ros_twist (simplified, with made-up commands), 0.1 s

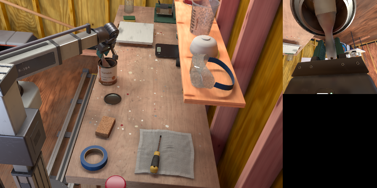R 514 -329 161, 28 32 -90, -76 65 -1, 30. Camera -777 -575 957, 77 1 -64, 6 -100 6

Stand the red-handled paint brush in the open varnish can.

twist: {linear: {x: -0.001, y: -0.001, z: 0.000}, angular: {x: 0.00, y: 0.00, z: 0.00}}
gripper: {position: 0.056}
